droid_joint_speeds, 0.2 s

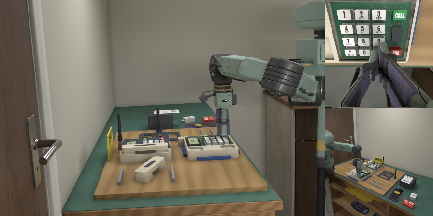R joints -66 102 73 142 69 90 -78, 507 -42 72, 0 -1 -100, 0 -100 1, 0. Torso joints 596. Base. Camera 745 1412 436, -1 -98 -18, -100 2 -5

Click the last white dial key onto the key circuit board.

[0.00, -0.02, 0.06, 0.02, 0.06, -0.03, -0.01, 1.00, 0.000, 0.000, 0.000, 0.00]
